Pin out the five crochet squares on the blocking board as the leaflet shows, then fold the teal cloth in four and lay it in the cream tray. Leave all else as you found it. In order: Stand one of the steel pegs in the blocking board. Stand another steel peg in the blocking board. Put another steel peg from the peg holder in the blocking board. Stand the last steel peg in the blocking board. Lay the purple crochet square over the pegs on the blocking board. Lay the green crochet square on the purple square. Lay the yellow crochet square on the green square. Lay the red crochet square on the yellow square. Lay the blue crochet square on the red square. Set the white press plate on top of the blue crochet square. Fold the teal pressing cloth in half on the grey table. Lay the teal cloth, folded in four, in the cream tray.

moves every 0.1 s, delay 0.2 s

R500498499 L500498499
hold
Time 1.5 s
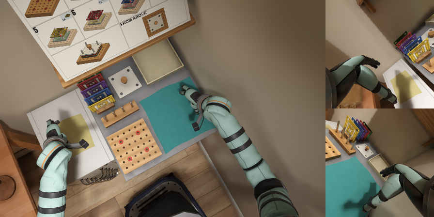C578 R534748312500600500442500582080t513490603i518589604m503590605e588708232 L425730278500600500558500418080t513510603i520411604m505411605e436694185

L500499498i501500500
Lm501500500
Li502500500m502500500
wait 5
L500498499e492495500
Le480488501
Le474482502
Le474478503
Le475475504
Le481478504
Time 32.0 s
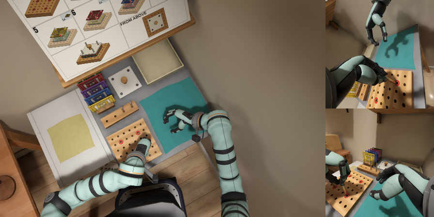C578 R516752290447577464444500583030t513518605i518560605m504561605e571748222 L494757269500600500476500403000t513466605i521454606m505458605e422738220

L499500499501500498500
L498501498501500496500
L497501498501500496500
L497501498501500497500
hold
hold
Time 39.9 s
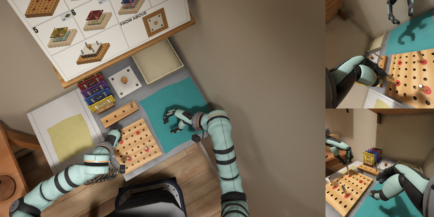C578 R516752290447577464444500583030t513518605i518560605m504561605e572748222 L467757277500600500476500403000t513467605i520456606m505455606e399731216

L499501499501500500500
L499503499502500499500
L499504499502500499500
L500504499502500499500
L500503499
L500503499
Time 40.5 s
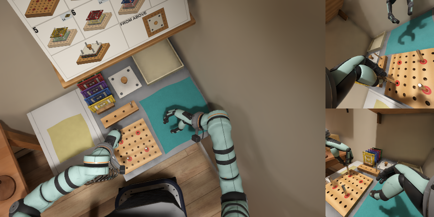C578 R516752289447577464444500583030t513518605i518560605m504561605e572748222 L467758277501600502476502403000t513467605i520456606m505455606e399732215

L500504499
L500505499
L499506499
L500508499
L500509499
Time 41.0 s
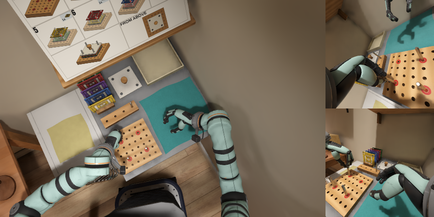C578 R516752289447577464444500583030t513518605i518560605m504561605e572748222 L467761277501600503477503403000t513467605i520456606m505455606e399733213

L500508499
L500504499
hold
hold
L500500499t500497499i500502499m500502499
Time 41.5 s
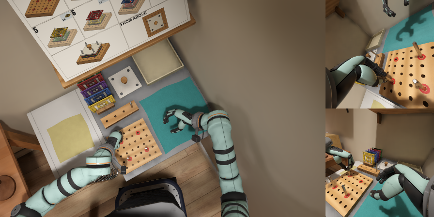C578 R516752289447577464444500583030t513518605i518560605m504561605e572748222 L467766277501600503477503403000t513467605i520456606m505455606e399734212

Lt500499500i500499500m500501500
Lt500501500m500499500
Lt500501500i500498500m500498500
Lt500502500i500498500m500497500
Lt500503500i500497500m500496500
Lt500508500i500491500m500491500
Lt500506500i499490500m500493500
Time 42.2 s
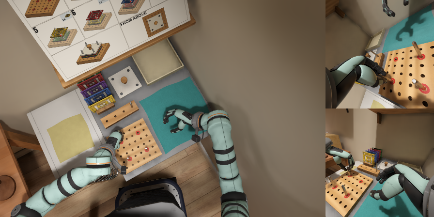C578 R516752290447577464444500583030t513518605i518560605m504561605e571748222 L467766277501600503476503403004t513470605i520454606m506452606e399734212

Li500493500m500496500
Li500498500
hold
hold
L500491499
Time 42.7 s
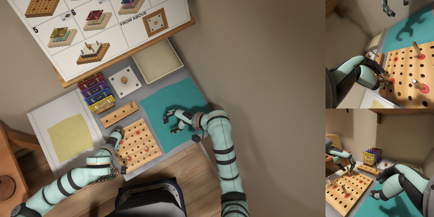C578 R516752289447577464444500583030t513518605i518560605m504561605e572748222 L467766277501600503477503403018t512476605i520445606m506445606e399734212

L500479499
L502475507
L507480523
L511487537499500500500
L514493545499500501500
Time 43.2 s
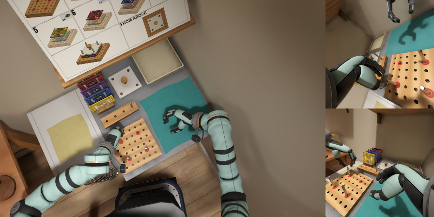C578 R516752289447577464444500583030t513518605i518560605m504561605e572748222 L468759280502600503476504403018t513476605i520445606m506445606e400732215

L515496548499500501500
L515497549
L513497544500500500500
L510497535500500500500
L507498523
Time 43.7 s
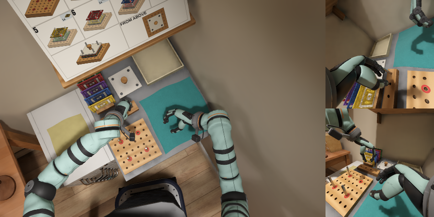C578 R516752290447577464444500583030t513518605i518560605m504561605e572748222 L475756305500600500476500403018t513476605i520445606m506445606e413724232

L503498510
L500498501501500500500
hold
hold
L499499499
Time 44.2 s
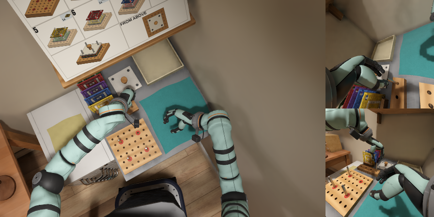C578 R516752289447577464444500583030t513518605i518560605m504561605e572748222 L478756314500600500476500403018t513476605i520445606m506445606e420719238

hold
L499499499
L499499499
L499499499
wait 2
L499508498
L499518498
L500520499
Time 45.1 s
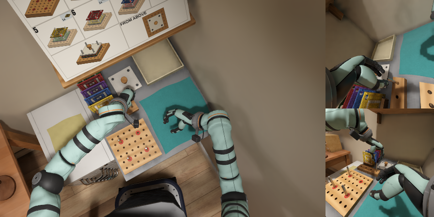C578 R516752289447577464444500583030t513518605i518560605m504561605e572748222 L477756314500600500476500403018t513476605i520445606m506445606e420720238

L500518499
L500510499
hold
hold
hold
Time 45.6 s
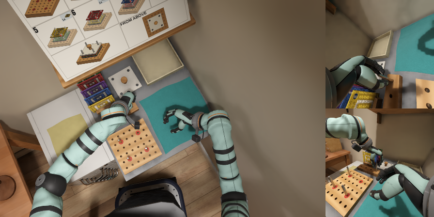C578 R516752290447577464444500583030t513518605i518560605m504561605e572748222 L477766314500600500476500403018t513476605i520445606m506445606e421723236

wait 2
L499498498
hold
L500498499
L500498499
hold
Lt500495500i500504500m500503500
Lt500493500i500507500m500506500
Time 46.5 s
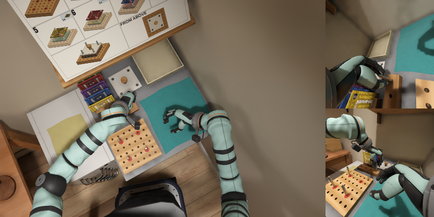C578 R516752289447577464444500583030t513518605i518560605m504561605e572748222 L477766314500600500476500403018t513476605i520445606m506445606e421723236

Lt500493500
Lt500493499i500507499m500506499
Lt500494499i500507499m500506499
Lt500494500m500505500
Lt500497499i499501500m500501500
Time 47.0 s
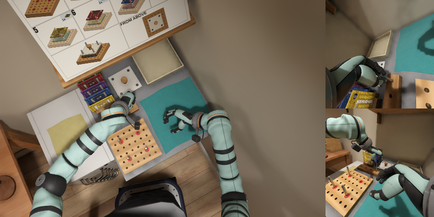C578 R516752290447577464444500583030t513518605i518560605m504561605e572748222 L477766314500600500476500403002t513468605i520454606m506452605e421723236

Lt501495498i499500499m500501499
L499497499e499496502
L499489499t501493498i499505499m499505498e497494504
L500479498t500493498
L501476493
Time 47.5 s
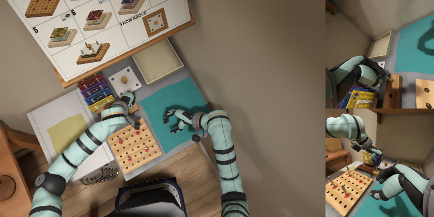C578 R516752290447577464444500583030t513518605i518560605m504561605e571748222 L477765314500600500476500403000t513466604i520454605m506453605e421722236

L502479486
L506488472
L509496461
L509500456
L509500457
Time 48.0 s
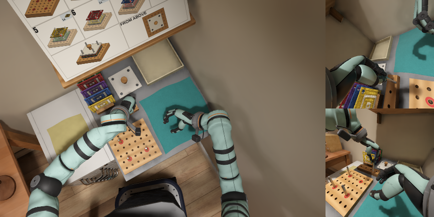C578 R516752290447577464444500583030t513518605i518560605m504561605e572748222 L479756307500600500476500403000t513466605i520457606m505454605e418722235

L508500463
L506501472
L503500484
hold
hold
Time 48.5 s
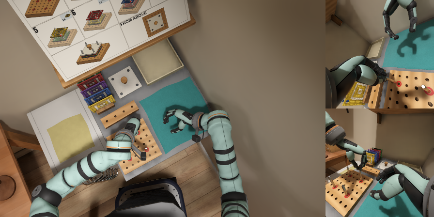C578 R516752289447577464444500583030t513518605i518560605m504561605e572748222 L484757286500600501476501403000t513466605i520457606m505454605e416731227

hold
L500502498502500500500
L500505497505500500500
hold
hold
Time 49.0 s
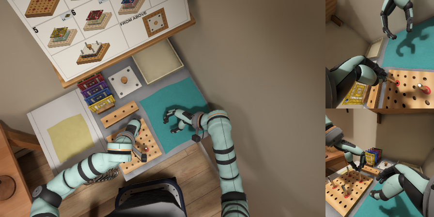C578 R516752290447577464444500583030t513518605i518560605m504561605e572748222 L484758286500600502476502403000t513466605i520457606m505454605e416731226

hold
L500501499501500500500
L500504499
L499505499
L499505499e498498501
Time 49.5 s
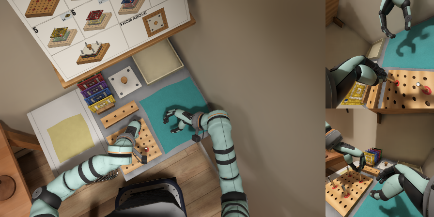C578 R516752290447577464444500583030t513518605i518560605m504561605e572748222 L484759286500600505476505403000t513466605i520457606m505454605e415732225

L500506499
L500508499
L499510499
L499510499
L499505499
